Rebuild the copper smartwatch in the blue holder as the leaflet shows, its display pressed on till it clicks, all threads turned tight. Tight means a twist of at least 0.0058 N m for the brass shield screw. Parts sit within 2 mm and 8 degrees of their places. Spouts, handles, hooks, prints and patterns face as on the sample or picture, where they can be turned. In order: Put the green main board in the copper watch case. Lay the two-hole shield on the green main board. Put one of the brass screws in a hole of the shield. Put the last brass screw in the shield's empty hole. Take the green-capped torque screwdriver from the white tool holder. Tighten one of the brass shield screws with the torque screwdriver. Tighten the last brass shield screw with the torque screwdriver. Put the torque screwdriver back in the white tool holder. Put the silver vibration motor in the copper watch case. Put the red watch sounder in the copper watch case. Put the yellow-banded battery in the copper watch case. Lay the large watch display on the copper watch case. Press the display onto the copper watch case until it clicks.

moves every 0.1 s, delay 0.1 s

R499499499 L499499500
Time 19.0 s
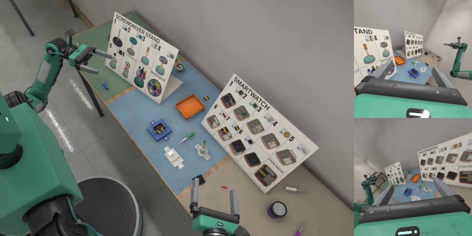C559 R525676298509521597591537483110e485748228 L422689430594513469472480406110e316755429

R499497499 L499497500
R499493500e500494500 L499493499e500494500
R499486500e499487501 L499487499e500487499
R499480499e499481501 L499481499e500481499
R499476499e501477500 L499475500e501477502
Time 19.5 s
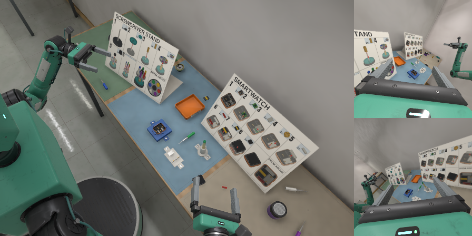C559 R525672298509521597591538483110e485745228 L422685430594513469472480406110e316753429

R499471500e504473499 L499470500e502473506
R499474500e503475499 L499474500e501475504
R499477499e501478500 L499478499e500478501
R499479499e500480501 L499479499e500480499
R499477499e500479501 L499478499e500479500
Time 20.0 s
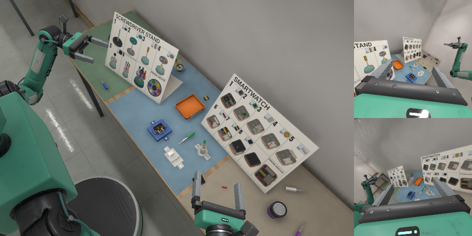C559 R525659298509521597591538483110e486733228 L422672430594513469472480406110e316740430

R499478500e500479500 L498478500e500479500
R498478500e500479500 L498478500e500479500
R498478499e500479500 L499478500e500479500
R499478499e500479501 L499479499e500479500
R499478499e500479501 L499478499e500479500
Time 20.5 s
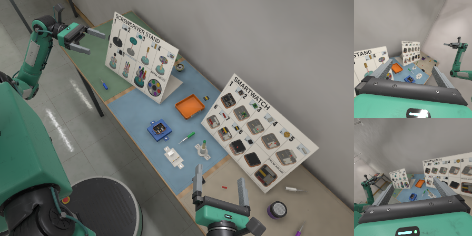C559 R525647298509521597591538483110e486721228 L422661430594513469472480406110e316729430

R499479500e500479501 L499478499e500479500
R499479500e500479500 L499478500e501479500
R499481500e498481501 L499481500e500481498
R499486499e496485502 L499486499e499485494
R499492499e497492501 L499493499e499491495
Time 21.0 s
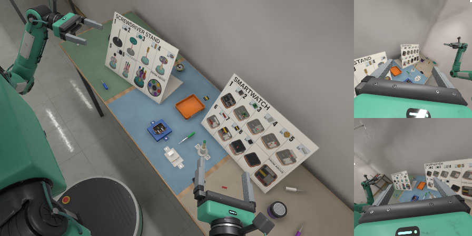C559 R525637298509521597591538483110e486710228 L422650430594513469472480406110e316718430

hold
hold
hold
hold
hold
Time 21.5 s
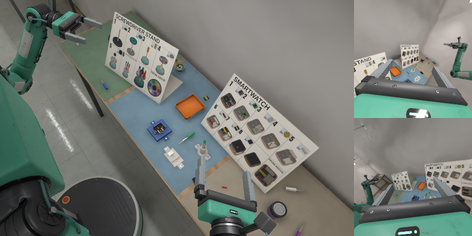C559 R525636298509521597591538483110e485708228 L422650430594513469472480406110e316716429

B500503498
B500509492
B500518485
B500527478
B499536472
B499543465
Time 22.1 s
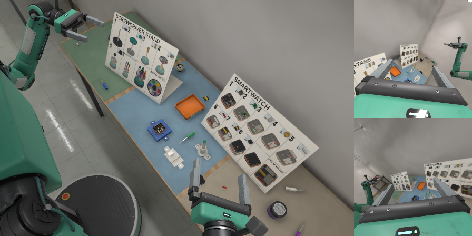C559 R522636297513521597590538480110e478708230 L423649433593514465468480407110e317716436

R497498501 L497499501 B500550460
B501556455
B501561451
B501565447
B502569444
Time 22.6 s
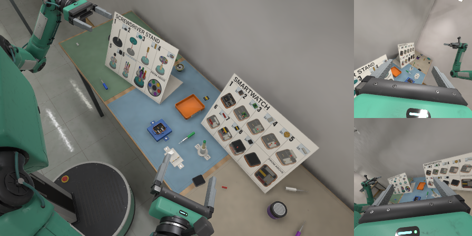C559 R504636297528521594586538466110e451708237 L427649447586513452454480413110e323715466

B502570443
B501571442
B501573440
B502571442
B502568444
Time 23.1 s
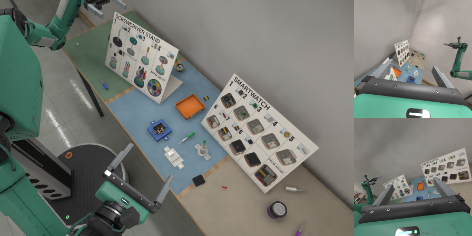C559 R480636302547521586577538449110e415708254 L437649464574513434437480425110e339715505

B501566446
B501562450
B501557454
B500551459
B500543465
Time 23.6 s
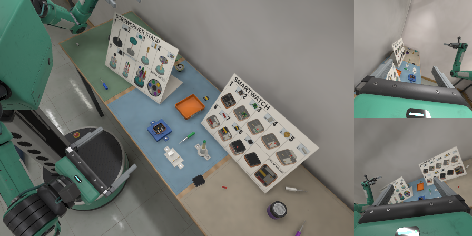C559 R460636310563521575566537435110e388708275 L449649478560513421424480438110e361715536

B500535471
B500527477
B499519485
B500510492
hold
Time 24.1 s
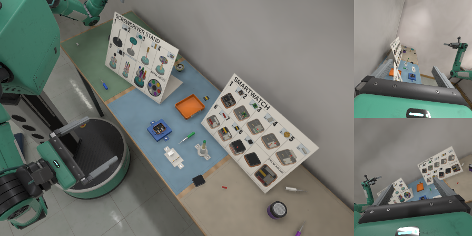C559 R451636316570521569559538428110e375708288 L457650484552513416418480446110e374715551

hold
hold
hold
hold
hold
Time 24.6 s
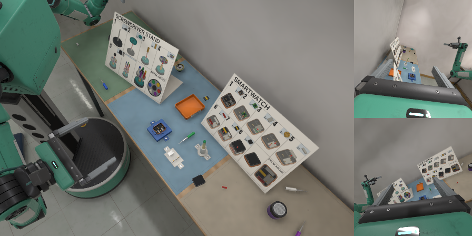C559 R451636315570521568559538428110e374708289 L457649483552513415418480447110e375715551

hold
hold
hold
L499499499
L501500496501500501500
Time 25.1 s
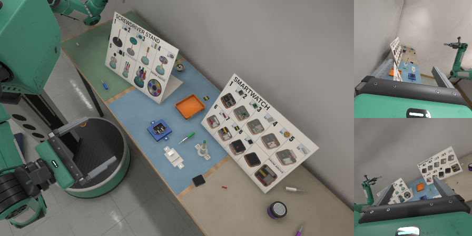C559 R451636316570521568559538428110e374708289 L457649484552513415418480447110e375715551

L505500492502501502500
L508501488503502503500
L510502485504501504500e520486508
L512504482505501504500
L514505480507500505500
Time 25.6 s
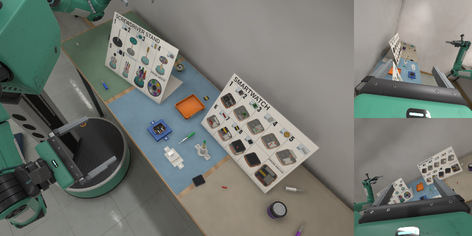C559 R451636316570521568559538428110e374708289 L461650478549520415418479447110e381711554

L515508480508499506500
L516511482509498506500e524468517
L518514485511497506500e523463519
L518516490512495506500e520460518
L519518495512492506500e517459517
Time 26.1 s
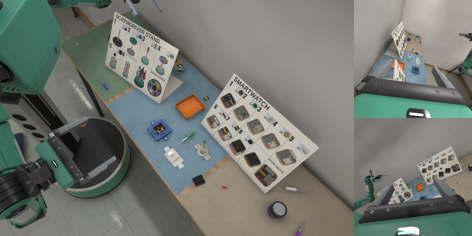C559 R451636316570521568559538428110e374708289 L471656468549540422422480441110e393696562

L520521502512491506500e513458517
L520522511512489505500e508458516
L520522518512488505500e504459516
L517521524511487504500e499461515
L516519529510487503500e496467512
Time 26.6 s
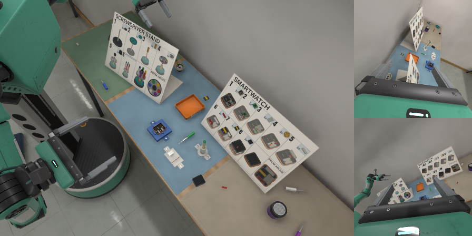C559 R451636316570521568559538428110e374708289 L482668472557560443437487424110e399674571

L514517532508487502500e493471510
L512515533507487501500e492474508
L509513532507488501500e491478508
L507510529506490501500e493481506
L505508525504492501500e493486505
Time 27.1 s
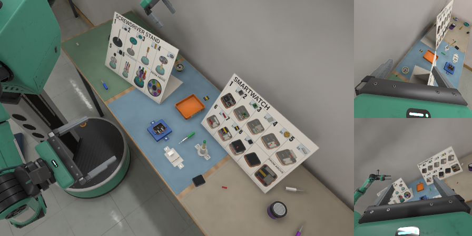C559 R450636316570521568559538428110e374708289 L489677489565568466457497410110e394658577

L503505519503494500500e495492503
L501503513502496500500
hold
hold
hold
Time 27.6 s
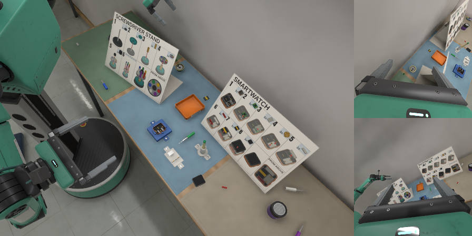C559 R451636316570521568559538428110e375708289 L491679496567570474464500407110e391653579

hold
hold
L498498500
L497498500
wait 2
L499501500500500500460
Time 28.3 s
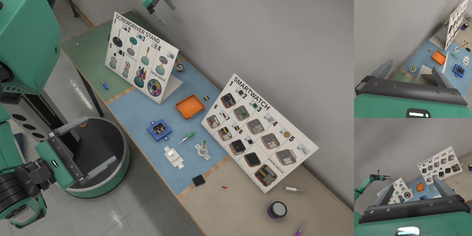C559 R450636316570521568559538428110e375708289 L490679496567570474464500407110e391653579

L500507501500501500460
L501516501500502500460
L502527502500503500468
L502536503500505501500
L503542503500506501500
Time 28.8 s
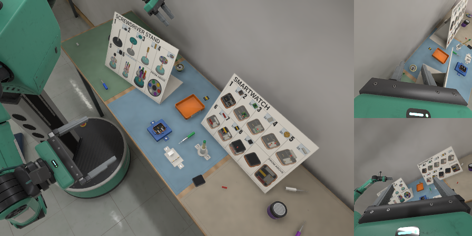C559 R450636316570521568559538428110e375708289 L491688497566570472460500408046e390654579

L503545503501508501500
L504545503501509501500
L504545503501509502500
L504545503501509501500
L504544504501509501500
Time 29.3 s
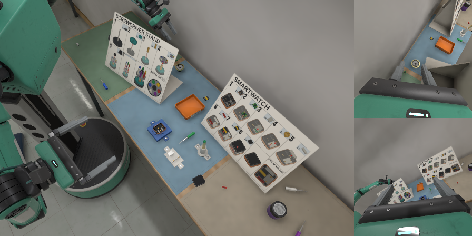C559 R451636316570521568559538428110e375708289 L494712498559572463447500415046e390659578

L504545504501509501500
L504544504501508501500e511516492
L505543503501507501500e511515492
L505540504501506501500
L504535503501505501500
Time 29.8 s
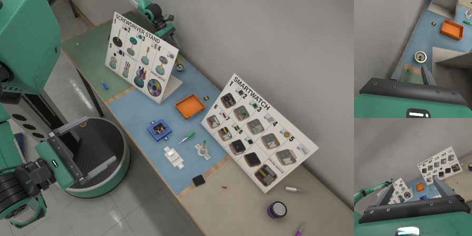C559 R451636316570521568559538428110e374708289 L497736500551574456435500424046e394667575

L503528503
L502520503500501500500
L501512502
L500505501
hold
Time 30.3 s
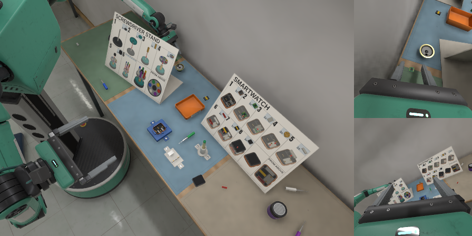C559 R451636316570521568559538428110e374708289 L499748502549574454432500427046e397673572

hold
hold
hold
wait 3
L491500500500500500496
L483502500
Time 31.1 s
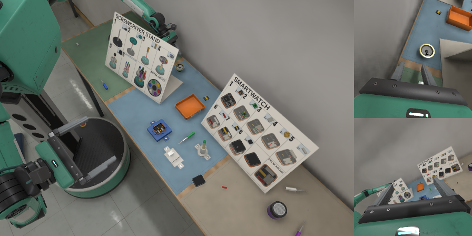C559 R451636316570521568559538428110e374708289 L499748501549574454432500427046e397674572

L476503500
L474503499
L479503499
L486501500
L492500499
